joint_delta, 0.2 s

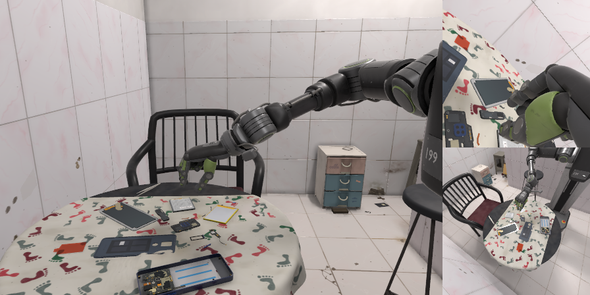R joints 145 89 15 119 -153 -38 70, 518 -285 101, 29 -5 -95, 95 -9 30, 20, tips 16 32 114, 25 68 114, 7 68 114, -12 46 64, -26 44 58. Torso joints 586. Camera 399 429 383, 6 -96 -26, -100 -6 -1

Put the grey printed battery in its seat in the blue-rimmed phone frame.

R458569560393742621119494t500504500i500497500m500498500r500500501l500500500
